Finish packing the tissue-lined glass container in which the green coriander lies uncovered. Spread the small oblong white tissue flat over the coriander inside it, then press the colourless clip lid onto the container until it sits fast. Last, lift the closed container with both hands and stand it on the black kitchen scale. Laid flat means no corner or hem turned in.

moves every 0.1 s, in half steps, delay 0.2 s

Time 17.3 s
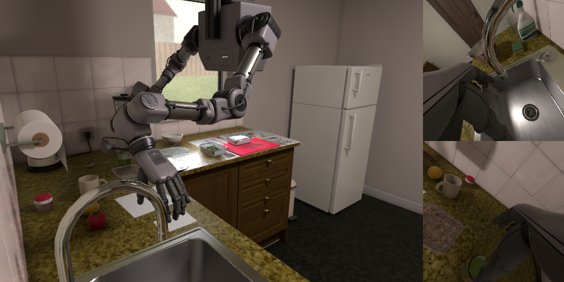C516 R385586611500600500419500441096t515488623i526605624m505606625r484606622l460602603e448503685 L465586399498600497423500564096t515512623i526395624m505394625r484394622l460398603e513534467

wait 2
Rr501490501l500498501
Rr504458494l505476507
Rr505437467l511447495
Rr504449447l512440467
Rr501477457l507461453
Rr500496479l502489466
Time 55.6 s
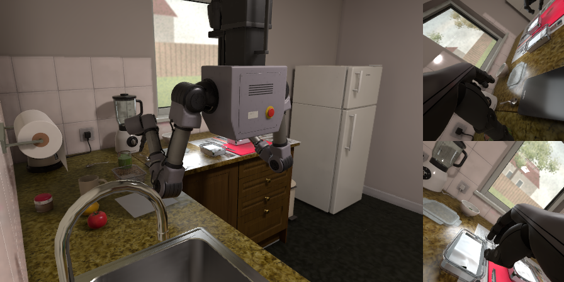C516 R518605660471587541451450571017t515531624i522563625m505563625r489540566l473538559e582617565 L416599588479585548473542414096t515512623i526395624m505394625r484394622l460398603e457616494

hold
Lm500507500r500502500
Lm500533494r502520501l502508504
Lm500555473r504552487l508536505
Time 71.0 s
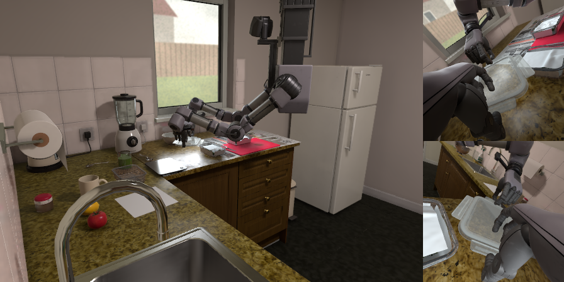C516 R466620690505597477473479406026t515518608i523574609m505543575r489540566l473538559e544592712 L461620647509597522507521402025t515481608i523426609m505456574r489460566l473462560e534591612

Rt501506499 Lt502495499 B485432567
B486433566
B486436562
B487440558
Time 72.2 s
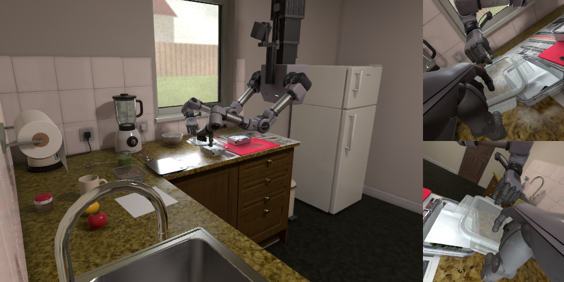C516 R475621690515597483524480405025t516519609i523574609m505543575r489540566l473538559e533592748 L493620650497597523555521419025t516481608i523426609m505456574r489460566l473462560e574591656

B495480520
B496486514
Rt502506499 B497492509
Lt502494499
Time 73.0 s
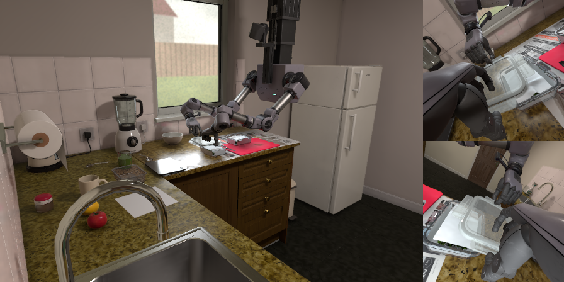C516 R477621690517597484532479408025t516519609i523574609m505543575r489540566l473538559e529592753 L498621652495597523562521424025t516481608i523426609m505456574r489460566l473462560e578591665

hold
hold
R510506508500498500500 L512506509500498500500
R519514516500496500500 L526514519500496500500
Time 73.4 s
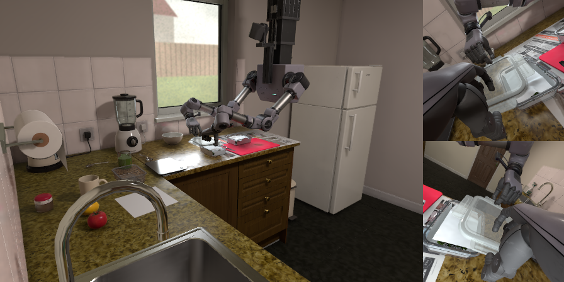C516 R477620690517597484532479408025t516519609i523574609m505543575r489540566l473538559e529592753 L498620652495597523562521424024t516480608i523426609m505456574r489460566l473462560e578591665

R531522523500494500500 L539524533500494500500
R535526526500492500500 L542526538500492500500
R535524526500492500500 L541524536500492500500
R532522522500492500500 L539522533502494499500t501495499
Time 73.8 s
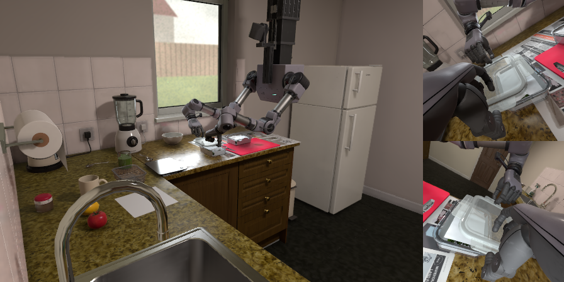C516 R481623694517597485535479409024t516520609i523574609m505543575r489540566l473538559e531595755 L504623656494597522564521426023t516479608i523426609m505456574r489460566l473462560e583596669

R525518518 L530518526502494499500
R518514510499496498500 L519514519t500496499
R510512505 L509512511
R506510501 L504512507
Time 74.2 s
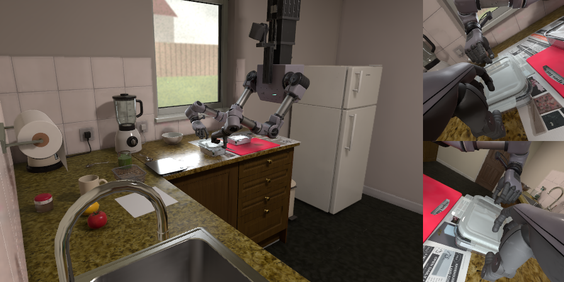C516 R487628699517597485539479410024t516520609i523574609m505543575r489540566l473538559e536601759 L512627662494597522568521430023t516479608i523426609m505456574r489460566l473462560e591605677

R503510501t501504498 L500510504
R502510499t501504499 L499512503
R502510499 L498512501
R501508497 L498510501
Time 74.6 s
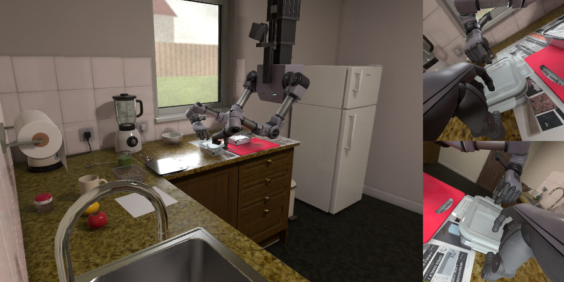C516 R488630700518597485540479411024t516520608i523574609m505543575r489540566l473538559e538602760 L513629663494597522568521430024t515479608i523426609m505456574r489460566l473462560e593606678

R502506499 Lt501495499
L498504501
hold
Rt500505499
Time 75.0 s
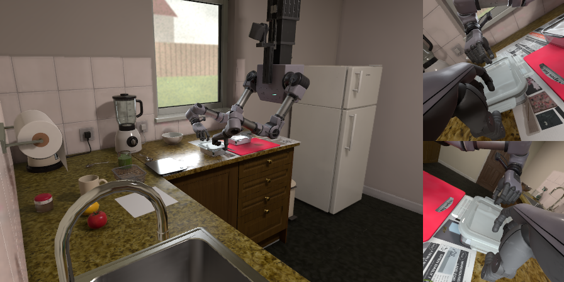C516 R488631699518597485540479411024t516520608i523574609m505543575r489540566l473538559e538602760 L513631663494597523568521430023t515479608i523426609m505456574r489460566l473462560e594606678

R501502497 Lt502496499
L498502501
R498502497t501505499 L497502499
R498502497 L496504500
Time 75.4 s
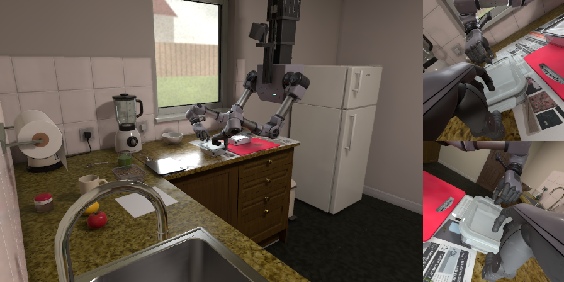C516 R488631699518597485540479411024t515520608i523574609m505543575r489540566l473538559e538602760 L513631663494597523568521430024t516479608i523426609m505456574r489460566l473462560e594606678

R499504498
hold
L498502501t500495499
R501500497
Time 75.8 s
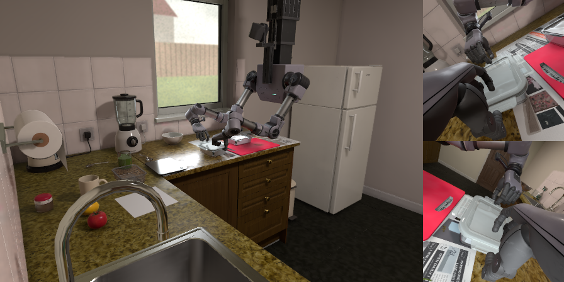C516 R487631699518597485540479411024t515520608i523574609m505543575r489540566l473538559e537602760 L512631663494597523568521430024t517480608i523426609m505456574r489460566l473462560e593606678

hold
L500502500
R498500501 L501502497
R496500505 L503502493
R494502509t501505499 L505502492
R494502509t501503499 L506500491
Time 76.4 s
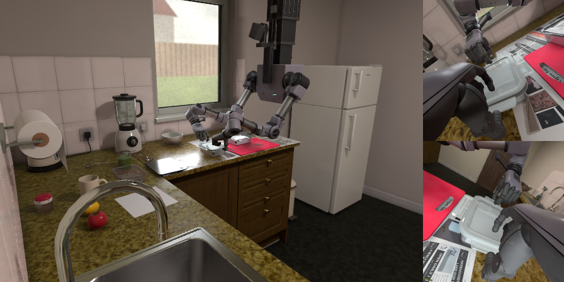C516 R487631699518597485540479411023t516521608i523574609m505543575r489540566l473538559e537602760 L513631663494597523568521430023t516479608i523426609m505456574r489460566l473462560e593606678

R496500505t501501500
Rt500497501 Lt499503500
Rt499494501 Lt499506501
Rt499494501 Lt499506501
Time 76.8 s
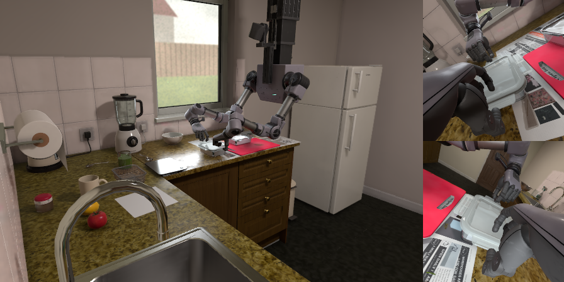C516 R486631701518597485540479411019t517525607i523574609m505543575r489540566l473538559e537602761 L514631661494597523568521430019t517475607i523426609m505456574r489460566l473462560e594606677

R500502500501500502500 L500502500498498501500
R500504500499500506500 L500504500496498505500
R503506501495502510500 L501508502492498510500
R504510502494502513500 L501510502490496511500
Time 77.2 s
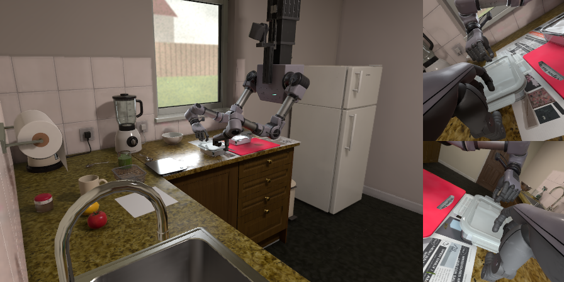C516 R486632701518597485540479411025t516519608i523574609m505543575r489540566l473538559e537602761 L514631661493597522568521430025t516481608i523426609m505456574r489460566l473462560e595606677

R504510502496502512500 L502508503491496508500
R500508500497502507500 L501506502494498506500
R500506500 L501506502
R501508502 L503508501
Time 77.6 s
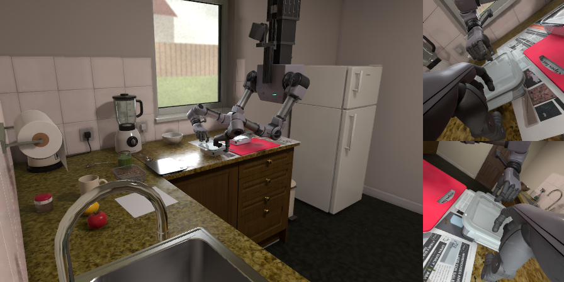C516 R486633701510598482541479411025t516519609i523574609m505543575r489540566l473538559e540604763 L514633661487598516569521430025t515481608i523426609m505456574r489460566l473462560e597608681

R504510502i500500501 L504510502i500500501
R505512504 L506512501
R505514504i500500502 L507514503
R506518506 L507518503i500500502
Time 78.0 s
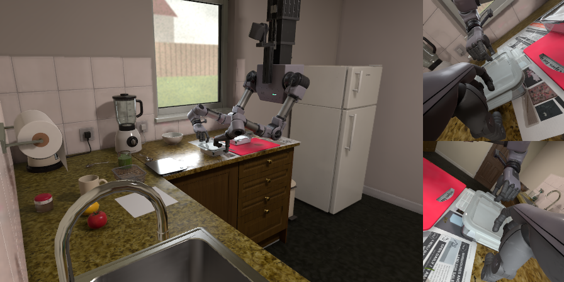C516 R486634701509598481541479411025t516519609i523574608m505543575r489540566l473538559e541605763 L513634662485598515568521430025t515481608i523426608m505456574r489460566l473462560e598609681

R507520507i500500503 L508520502i500500503
L508518502
Ri500500504 Li500499504
R506518506 Li500499505
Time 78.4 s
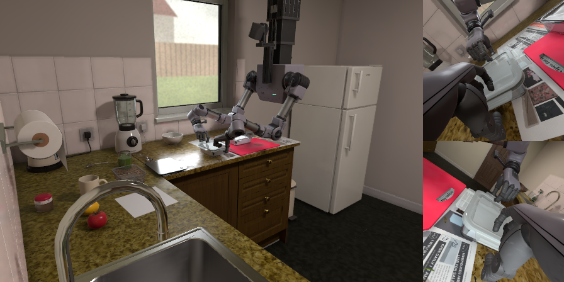C516 R487634701509598480541478411026t516518609i523574607m505543575r489540566l473538559e541605764 L513634662484597516568522430025t515481608i523426607m505456574r489460566l473462560e599609682

Ri500500505
Li500499506
Ri500501505
hold
R505514504i500502505 L507514500i500498505
R502506503 L504508500
R501502502i500502505 L502502499i500497505
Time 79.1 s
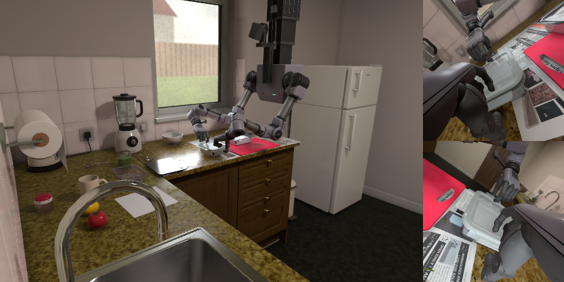C516 R487634701509597480541478411025t516518609i523574608m505543575r489540566l473538559e541605764 L513634662484597516568523430025t515481608i523427609m505456574r489460566l473462560e599609681

R498498501501500502500 L501500497499498498500
R498500501495502496500 L501500497504498502500i500497503
R497500502488504491500i500502501 L502500496511496507500i500498500
R495498503480506486500i500501499 L499498494520494514500
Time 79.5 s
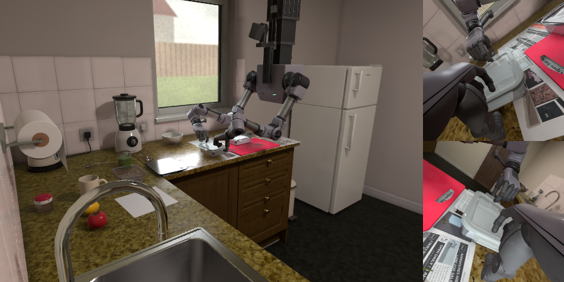C516 R486633701509598480541478411025t516519609i523574612m505543575r489540566l473538559e540605763 L513633661485597516568522431025t515481608i523426612m505456574r489460566l473462560e598609681

R495494503475508482500i500499497 L500494493525492518500i500501497
R493494504472508482500i500499497 L502494492529492520500
R493496504472508482500i500499498 L502496492529492520500i500501498
R495498503475508482500 L500498493525492518500
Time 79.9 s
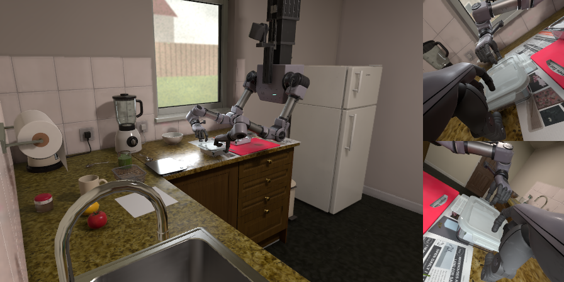C516 R486632701517593467534463414026t516518609i523575612m505543575r489540566l473538559e538605770 L513632661476593527568537437026t515481608i523424612m505456574r489460566l473462560e604611675

R497500502480506486500 L500502496518494515500
R497506499489502493500 L498506501511496510500
R501512497493500497500 L497510502505498504500
R503516493 L496518505
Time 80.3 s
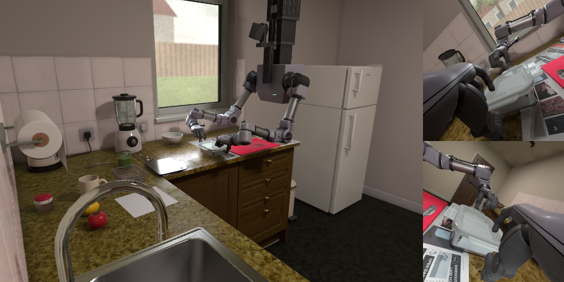C516 R485631701525583451525445420026t516518609i523574610m505543575r489540566l473538559e536606777 L513631660463583541566555448026t515481608i523425610m505456574r489460566l473462560e611612670

R504520495 L497520507
R502514496 L499514506
hold
hold
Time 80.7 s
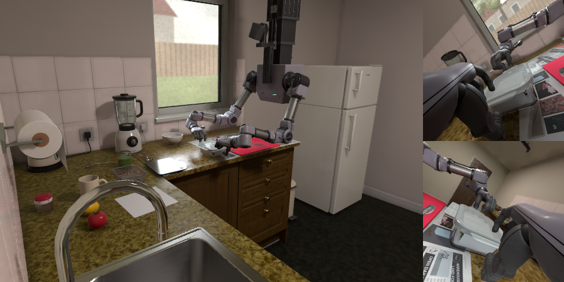C516 R485634700527581448524442422026t516518609i523574610m505543575r489540566l473538559e536606777 L512634661461581543565557450026t515481608i523425610m505456574r489460566l473462560e612612670

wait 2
R501502502
R503502501 L503500501 B501500500
R504500502 L506502501 B503501499
R507500503 L507502503 B504501499
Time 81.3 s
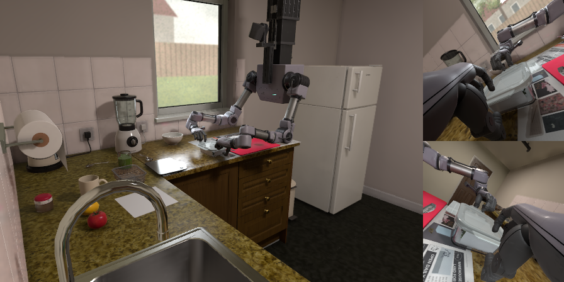C516 R485634699526581448524442422026t516518609i523574610m505543575r489540566l473538559e536606777 L512634661461582543565557450026t515481608i523425610m505456574r489460566l473462560e612612670

R507500503 L507500503 B504501499
R508500505 L508500505 B505501500
R510500508 L511500507 B506501499
R510500505 L511500507 B507501499
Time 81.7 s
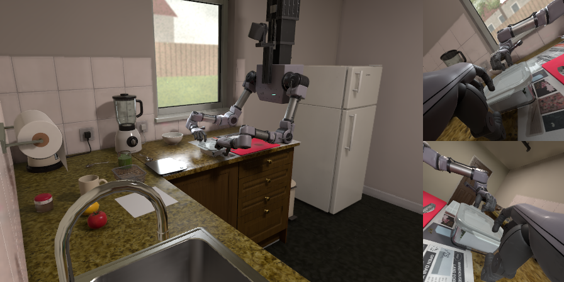C516 R485634699526581448524442422026t516518609i523574610m505543575r489540566l473538559e536606777 L512634661461582543565557450026t515481608i523425610m505456574r489460566l473462560e612613670

R511502507 L512500509 B508501498
R514502508 L514500508 B509501499
R515500509 L517500508 B509502498
R517498508 L518500510500498500500 B510502498
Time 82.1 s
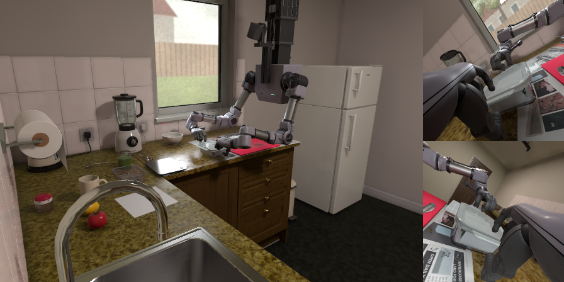C516 R485634699526581448523443422026t516518609i523574610m505543575r489540566l473538559e536608777 L512634661461582543565557450026t515481608i523425610m505456574r489460566l473462560e612614670

R521500511500498500500 L519500512 B511502498
R519500512 L519500512 B512502498
R519500512 L519500512 B512502498
R522500512 L524502513 B513502498
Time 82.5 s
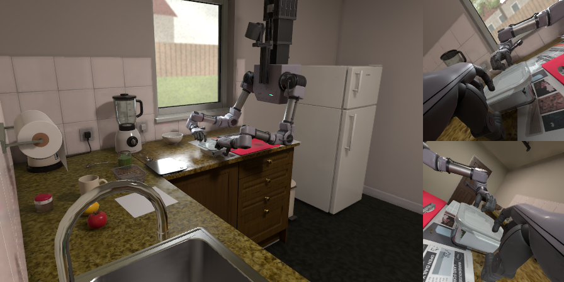C516 R485634699526582448524443422026t516518609i523574610m505543575r489540566l473538559e536610777 L512634661461582543565557450026t515481608i523425610m505456574r489460566l473462560e612615669

R522502512 L526500515502498499500 B514502498
R522500512500498500500 L526500515 B515502498
R524500513 L524500516 B515503497
R524500513 L526500515 B515503497
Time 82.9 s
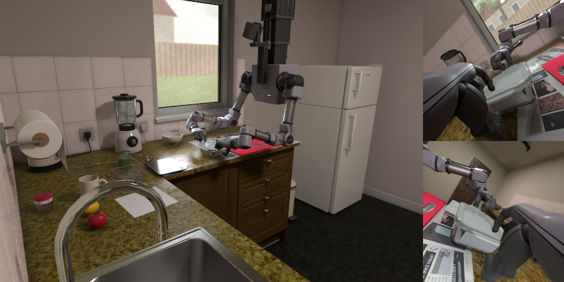C516 R485634699526581448523443421026t516518609i523574610m505543575r489540566l473538559e536612778 L512634661461582543565557451026t515481608i523425610m505456574r489460566l473462560e613616668

R527502517501498497500 L528500516500500500500 B515503497
R527500517 L528500516 B516503498
R526500515500498500500 L527500517500498500500 B516503497
R528500516 L529500517 B517503497
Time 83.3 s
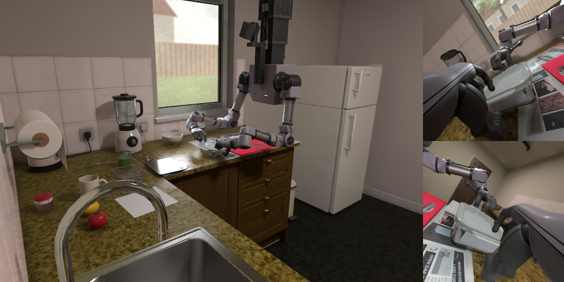C516 R485634699527581448523443421026t516518609i523574610m505543575r489540566l473538559e536613778 L512634661461582543565557450026t515481608i523425610m505456574r489460566l473462560e613617666

R527500517 L528500518 B517502497
R528500518500498500500 L530502519 B518503497
R527500517 L528500518 B518503497
R530500514 L529500517500498500500 B517503497
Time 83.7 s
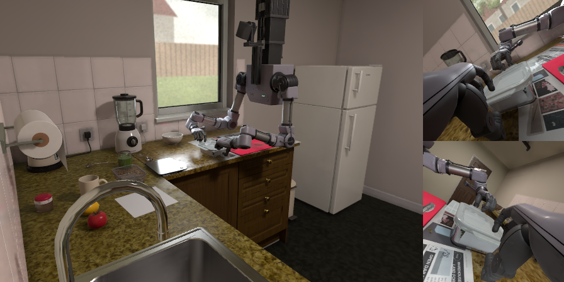C516 R485634699526582448523443421026t516518609i523574610m505543575r489540566l473538559e535615778 L512634661461582543565557450026t515481608i523425610m505456574r489460566l473462560e614618665

R530502514 L530500519 B517503497
R529500517500498500500 L531502521 B518503497
R527500517 L529500517 B518503497
R526500515 L528498516500498500500 B517503497
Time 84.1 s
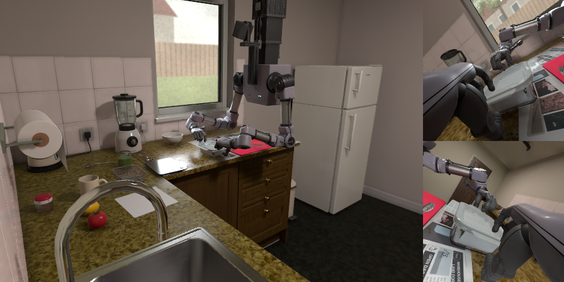C516 R485635699526582448523443421026t516518609i523574610m505543575r489540566l473538559e535616779 L512634661461582543565557450026t515481608i523425610m505456574r489460566l473462560e614618664

R528502518 L532500518 B517503497
R529500517499498498500 L530502519 B517503497
R526498515 L526500515 B516503498
R526500515500498500500 L527500517 B516502498
